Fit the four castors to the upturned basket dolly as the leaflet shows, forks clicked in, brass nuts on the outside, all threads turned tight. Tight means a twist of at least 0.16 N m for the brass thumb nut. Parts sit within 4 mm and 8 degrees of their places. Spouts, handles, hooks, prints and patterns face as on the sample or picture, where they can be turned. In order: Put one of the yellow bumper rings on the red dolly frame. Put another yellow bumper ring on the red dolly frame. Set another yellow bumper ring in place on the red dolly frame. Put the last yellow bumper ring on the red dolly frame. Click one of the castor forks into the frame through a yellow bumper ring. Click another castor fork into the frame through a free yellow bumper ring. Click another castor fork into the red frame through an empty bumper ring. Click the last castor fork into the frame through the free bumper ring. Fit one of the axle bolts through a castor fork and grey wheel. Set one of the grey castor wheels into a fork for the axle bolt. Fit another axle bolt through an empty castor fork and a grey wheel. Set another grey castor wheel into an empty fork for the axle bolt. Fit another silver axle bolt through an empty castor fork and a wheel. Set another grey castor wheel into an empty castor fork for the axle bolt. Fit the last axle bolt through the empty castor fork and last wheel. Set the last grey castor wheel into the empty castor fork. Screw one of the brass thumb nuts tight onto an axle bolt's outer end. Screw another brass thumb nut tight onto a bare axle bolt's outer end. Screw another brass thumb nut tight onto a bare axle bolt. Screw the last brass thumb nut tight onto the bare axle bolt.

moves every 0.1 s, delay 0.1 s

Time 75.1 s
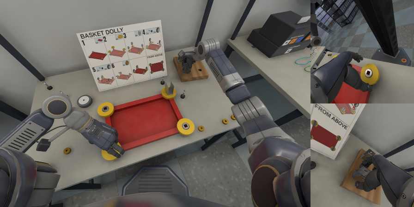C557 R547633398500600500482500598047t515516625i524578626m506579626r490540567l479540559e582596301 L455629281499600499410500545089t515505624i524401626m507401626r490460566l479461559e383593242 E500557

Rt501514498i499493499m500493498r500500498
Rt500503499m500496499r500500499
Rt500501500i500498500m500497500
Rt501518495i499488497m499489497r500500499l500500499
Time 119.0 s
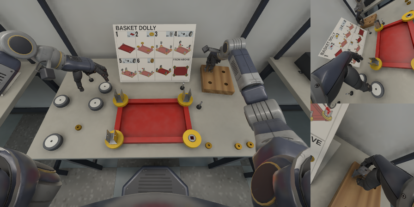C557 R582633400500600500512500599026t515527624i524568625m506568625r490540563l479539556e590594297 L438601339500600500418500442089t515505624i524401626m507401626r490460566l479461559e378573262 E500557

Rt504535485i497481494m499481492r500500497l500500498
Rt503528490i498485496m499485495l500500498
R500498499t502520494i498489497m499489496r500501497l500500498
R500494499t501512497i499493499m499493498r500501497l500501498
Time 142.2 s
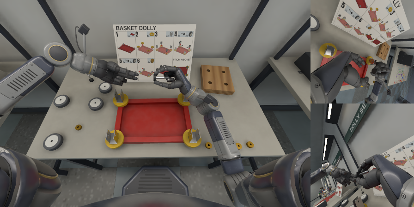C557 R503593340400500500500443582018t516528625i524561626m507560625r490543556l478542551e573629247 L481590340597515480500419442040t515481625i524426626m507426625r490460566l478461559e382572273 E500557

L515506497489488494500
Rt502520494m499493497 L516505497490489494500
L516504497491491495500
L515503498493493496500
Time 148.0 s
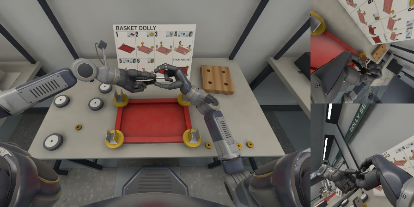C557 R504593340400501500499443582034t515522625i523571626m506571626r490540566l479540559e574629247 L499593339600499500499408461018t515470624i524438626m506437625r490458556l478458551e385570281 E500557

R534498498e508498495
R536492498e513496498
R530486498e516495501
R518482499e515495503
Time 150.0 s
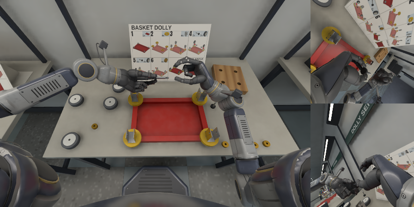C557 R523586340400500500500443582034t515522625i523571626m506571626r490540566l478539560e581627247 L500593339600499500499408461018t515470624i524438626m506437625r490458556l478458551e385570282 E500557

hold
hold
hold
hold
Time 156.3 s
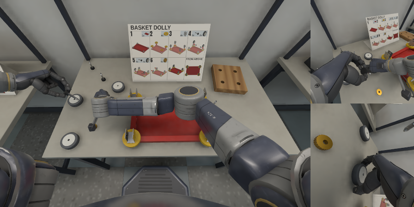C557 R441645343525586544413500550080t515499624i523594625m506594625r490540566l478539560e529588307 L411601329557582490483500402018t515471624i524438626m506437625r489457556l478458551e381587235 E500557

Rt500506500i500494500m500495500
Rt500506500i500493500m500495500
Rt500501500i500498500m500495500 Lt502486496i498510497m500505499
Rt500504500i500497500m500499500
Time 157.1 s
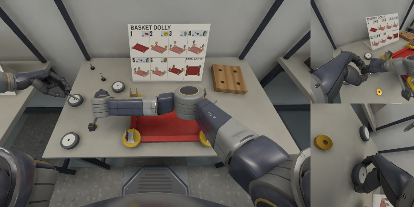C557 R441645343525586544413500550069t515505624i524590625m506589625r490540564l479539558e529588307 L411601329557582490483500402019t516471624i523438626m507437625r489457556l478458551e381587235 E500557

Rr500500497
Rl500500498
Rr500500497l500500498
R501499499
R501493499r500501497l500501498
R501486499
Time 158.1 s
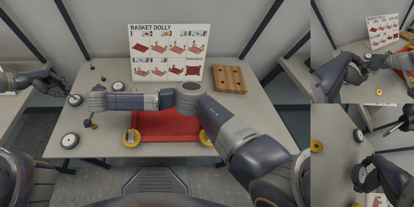C557 R441634343525587544413500550069t515505625i524589626m507589625r490541557l478542552e530585308 L411601329557582490483500402019t516471624i523438626m507437625r489457556l478458551e381587235 E500557

R501484499r500502499
hold
hold
hold
B500503496
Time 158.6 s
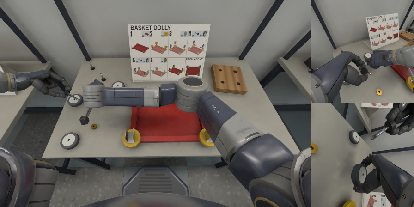C557 R441629343525586544413500550069t515505625i524589626m507589625r490543556l478542551e530581310 L411602329557582490483500402019t516471624i523438626m507437625r489457556l478458551e381587235 E500557

B499513483
B497526465
B496538450
Lt500486496m500505497 B497545441
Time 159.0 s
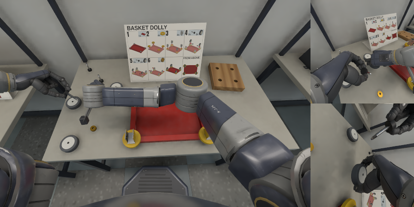C557 R440628343525587544413500550069t515505625i524589626m507589625r490543556l478542551e528581310 L410601328556582490483500402019t516471624i523438626m507437625r489457556l478458551e379587235 E500557

B497548438
B497545440
B497538449
L505498499 B498527463
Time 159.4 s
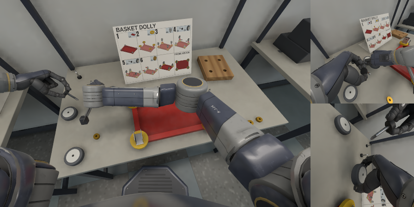C557 R441629343525586544413500550069t515505625i524589626m507589625r490543556l478542551e530581310 L411602329557582490483500402019t514471624i523438626m507437624r489457556l478458551e382587235 E500557

B499514480
hold
hold
hold
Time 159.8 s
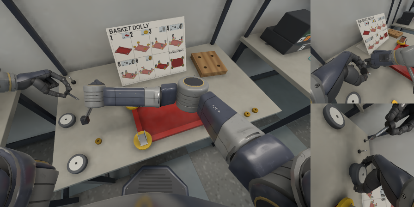C557 R441629343525586544413500550069t515505625i524589626m507589625r490543556l478542551e531581310 L412602329557582490482500402019t514471624i523438626m507437624r489457556l478458551e382587235 E500557

hold
hold
hold
hold
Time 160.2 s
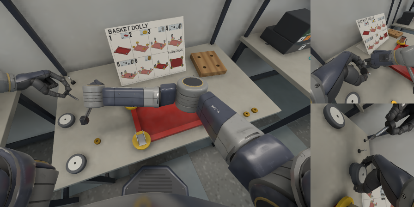C557 R441629343525586544413500550069t515505625i524589626m507589625r490543556l478542551e530581310 L411602329557582490483500402019t514471624i523438626m507437624r489457556l478458551e381587235 E500557

hold
hold
R501498499 L501498499
R504494500499501502500 L501494499499499499500
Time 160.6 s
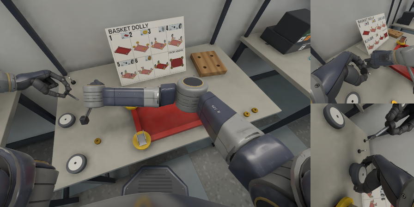C557 R441629343525586544413500550069t515505625i524589626m507589625r490543556l478542551e530581310 L411602329557582490483500402019t514471624i523438626m507437624r489457556l478458551e381587235 E500557

R508488501497501504500 L502488499499498498500
R516478503495503506500 L508482501497496496500t503486497i499509497
R523469505493504509500 L517479503496495493500
R529461507490505512500 L529483507495494492500
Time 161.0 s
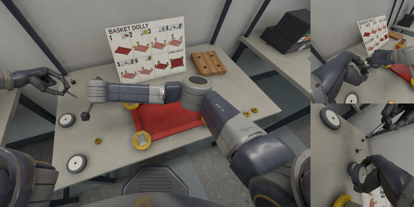C557 R444624344521589539414497552069t515505625i524589626m507589625r490543556l478542551e535581312 L413597329560580490486498401019t514471624i523438626m507437624r489457556l478458551e381585236 E500557

R532456508488506513500e536494508 L539489510494492491500e498496510
R533455508488507514500e535493506 L546495511493492490500e498498512
R533457508489507514500 L550498512494492490500e500502516
R536463508489506513500 L552500513494492490500e501503519
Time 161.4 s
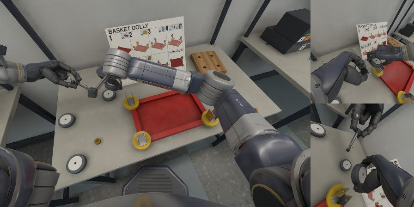C557 R456606347505597523421490560069t515505625i524589626m507589625r490543556l478542551e550579315 L428592333571570490496490401019t515471625i524438626m507437624r489457556l478458551e379583240 E500557

R541471509488506513500 L552500513494492490500t502484495e501501522
R547482511488506514500 L552500512493492490500t502482494i498511496m499506498e502501525
R551491512488506514500 L553501512493491490500t502480494i498512496m499507498e503500528
R553496512488506514500 L553501513494491490500t502483495i498511496e504498531
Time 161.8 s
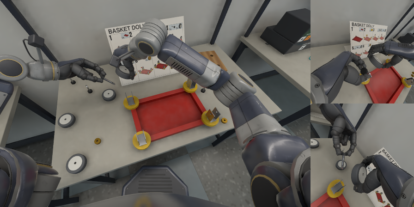C557 R473594350486599506429486569069t515505625i524589626m507589625r490543556l478542551e567582313 L451592339581558493505480402018t515471624i524438626m507437624r489457556l478458551e380584249 E500557

R554499512488506514500 L552500512494492490500t502481494i498512496
R555500512489507513500 L551500512494492491500t502480493m500508497
R555500512489507513500 L552501512493491491500
R555500512488506514500 L552501512493491490500t502482494i498511496m500507497e518504541
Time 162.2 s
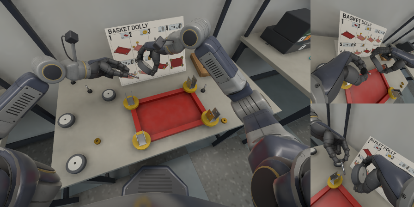C557 R495593356465593491440485578069t515505625i524589626m507589625r490543556l478542551e582593303 L474592346589545498513470406018t515471624i524438626m506437625r489457556l478458551e382584264 E500557

R555502513488506514500 L552500513493491490500t503480494i498512496m500508497e524508542
R554503512489506513500 L552501513493491490500e530512541
R553506511488506513500 L552501512494492490500e535516538
R551512511488506514500 L551501512494492490500e540519534
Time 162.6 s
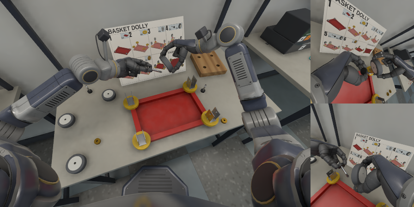C557 R518593361445581480450488586069t515505625i524589626m507589625r490543556l478542551e590600293 L497592352595532506520458412018t515471624i523438626m506437625r489457556l478458551e392587282 E500557

R549518511489506514500 L549502512493491490500e543519530
R547524510489506513500 L543509510493491490500e541522519
R544527509489506512500 L534519507494491490500e536526507
R536526507491505510500 L521531504494491490500
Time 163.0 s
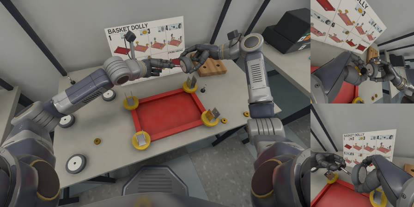C557 R539600366428564473461494592069t515505625i524589626m507589625r490543556l478542551e592604286 L518594358597519515523446419018t515471624i524438626m506437625r489457556l478458551e409595294 E500557

R526522505493504508500 L510542501493492490500
R515516502496502505500 L504549499494492491500e517537470
R506510500498501502500 L501551498494492491500e515533468
R502504499 L501545499495494493500e514526472
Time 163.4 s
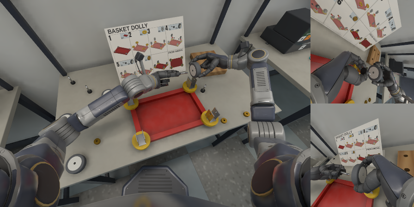C557 R551610368418550471466499594069t515505624i524589626m507589625r490543556l478542551e592606285 L525611359596507526524435427018t515471624i524438626m506437625r489457556l478458551e419611286 E500557

L503536499497495495500e513518480
L503524500498497497500e510510490
L502513500e506504497
L500504500e502500500
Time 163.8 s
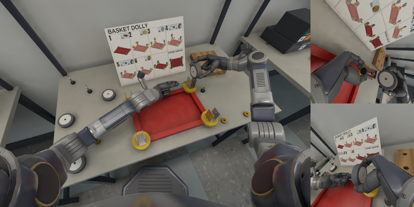C557 R552611369418550471467500594069t515505624i524589626m507589625r490543556l478542551e593606285 L526626360595500533523430433018t515471624i524438626m506437625r489457556l478458551e425620277 E500557

Le501499501
hold
R499499499
hold
Rt503516500i499491500
R498499499 L498499500
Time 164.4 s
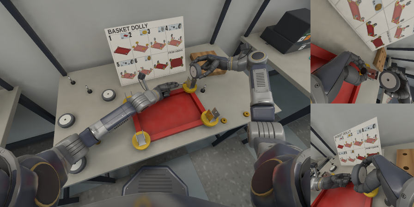C557 R552611369418550471467500594069t515505624i524589626m507589625r490543556l478542551e592606285 L527628360594500533523429433018t515471624i524438626m506437625r489457556l478458551e425620276 E500557

R497499500
hold
R499498499
Rt500516499 L499499499t501480493
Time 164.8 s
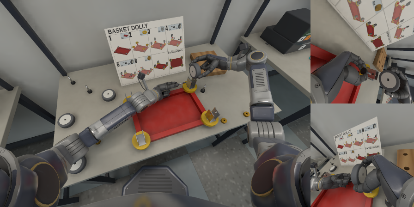C557 R551611369418550471467500594069t516505625i524589626m506589626r490543556l478542551e592606285 L526628360594500533523429433018t515471624i524438626m506437625r489457556l478458551e425620276 E500557

hold
hold
hold
hold
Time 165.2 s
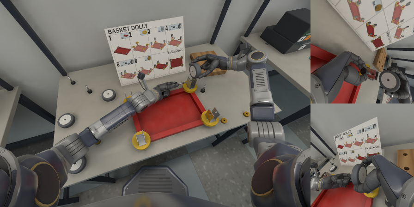C557 R551611369418550471467500594069t515505624i524589626m506589626r490543556l478542551e592606285 L526628360594500533523429433018t514470624i524438626m506437625r489457556l478458551e425620276 E500557

hold
R499501499 L501500500
R499503499 L502500500500499499500
R500505498500501500500 L504499501
R500508498 L506499501501499499500
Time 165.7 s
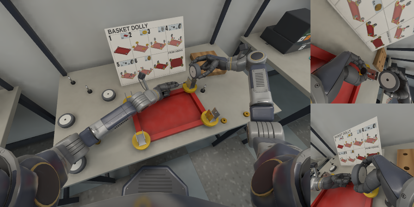C557 R551612369418550471467500594069t515505624i524589626m506589626r490543556l478542551e592606285 L527628361594500533523429433018t514470624i524438626m506437625r489457556l478458551e426620276 E500557

R500510499500501501500 L505500501501499499500t503480494
R499511499 L504500501
R499512499 L501499500500499500500
R499514499
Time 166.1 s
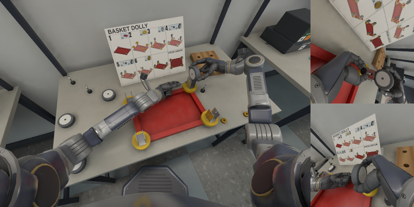C557 R551616369417549472468500595069t515505624i524589626m506589626r490543556l478542551e591608284 L529628362594499534523429433018t514471624i524438626m506437625r489457556l478458551e428621277 E500557

R499515498 L499499499
R499515498
R499513499
R499511499
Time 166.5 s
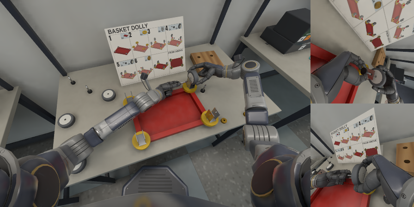C557 R551623369417549472468500595069t515505624i524589626m506589626r490543556l478542551e590609283 L529628362594499535524429433018t514471624i524438626m506437625r489457556l478458551e429621277 E500557

R499508499
R499504499
R500501499
hold
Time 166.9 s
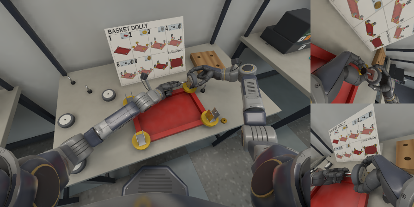C557 R551627369417549472468500595069t515505624i524589626m506589626r490543556l478542551e589610283 L529628362594499535524429433018t514471624i524438626m506437625r489457556l478458551e429621277 E500557

hold
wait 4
L500499499
L501499499
L502499500
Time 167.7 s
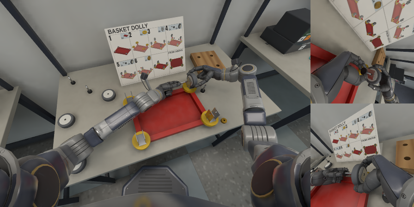C557 R551628369417549472468500595069t515505624i524589626m506589626r490543556l478542551e589610283 L529628362594499535524429433018t514471624i524438626m506437625r489457556l478458551e429621277 E500557

L503499500
L504499501t504480494
L505499501
L506499501e507501503
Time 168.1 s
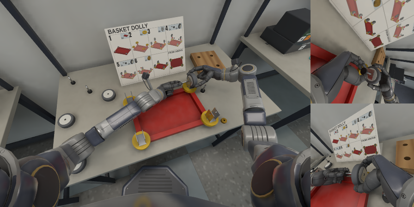C557 R551628369417549472468500595069t515505624i524589626m506589626r490543556l478542551e589610283 L531628362594499535524429433018t515471624i524438626m506437625r489457556l478458551e430621278 E500557

L507500501e509502501
L507500501t502483495i498511496m500506498
L507499502t502486496i499510497m500505498
L508499502
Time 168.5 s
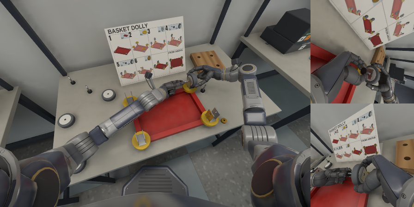C557 R551627369417549472468500595069t515505624i524589626m506589626r490543556l478542551e589610283 L534628363594499535524429433018t516471624i524438626m506437625r489457556l478458551e434621278 E500557

L509498503
L510499503t501486496
L510499502
L509499502e510500503
